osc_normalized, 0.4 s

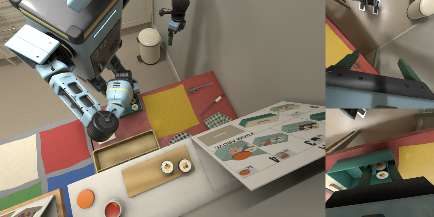R 282 -140 43, 18 -17 -97, 68 73 0, 45. L 358 267 232, 0 -1 -100, 1 100 -1, 110. Base. Camera 578 -406 964, -11 31 -94, 90 44 4

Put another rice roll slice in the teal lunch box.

[-0.002, -0.010, 0.090, 0.000, 0.000, 0.000, 0.19, 0.000, 0.000, 0.000, 0.000, 0.000, 0.000, -1.00, 0.000, 0.000, 0.000]
